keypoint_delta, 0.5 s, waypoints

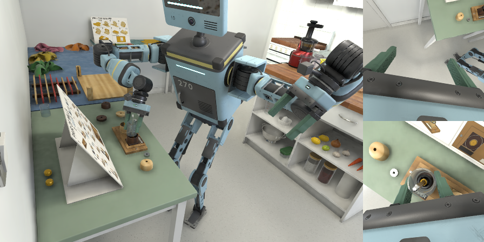R -165 585 934, -16 87 -47, -96 -2 28, 45. L 302 289 561, -51 86 -3, -6 0 100, 110. Base. Camera 678, 5 49 87, 99 -11 0

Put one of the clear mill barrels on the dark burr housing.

R507508512483488483502488478 L500500500
